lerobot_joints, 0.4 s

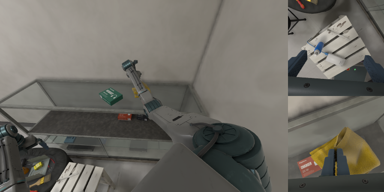R joints 54 20 62 -17 -98 44, 759 -556 1155, 17 -54 -83, -90 -42 9, 4. L joints 44 0 63 0 -107 0, 725 240 990, 0 0 -100, 0 -100 0, 110. Torso joints 894. Camera 122 -58 1617, 58 -52 -62, -67 -75 0
{"right_j1.pos": 54.0, "right_j2.pos": 19.9, "right_j3.pos": 62.0, "right_j4.pos": -17.0, "right_j5.pos": -97.7, "right_j6.pos": 43.8, "right_grip.pos": 3, "left_j1.pos": 44.2, "left_j2.pos": 0.0, "left_j3.pos": 63.1, "left_j4.pos": -0.1, "left_j5.pos": -107.1, "left_j6.pos": 0.0, "left_grip.pos": 100, "t1.pos": 894.4}

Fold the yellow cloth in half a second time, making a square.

{"right_j1.pos": 53.8, "right_j2.pos": 19.9, "right_j3.pos": 62.0, "right_j4.pos": -16.9, "right_j5.pos": -97.5, "right_j6.pos": 43.4, "right_grip.pos": 0, "left_j1.pos": 44.2, "left_j2.pos": 0.0, "left_j3.pos": 63.1, "left_j4.pos": -0.1, "left_j5.pos": -107.1, "left_j6.pos": 0.0, "left_grip.pos": 100, "t1.pos": 894.4}
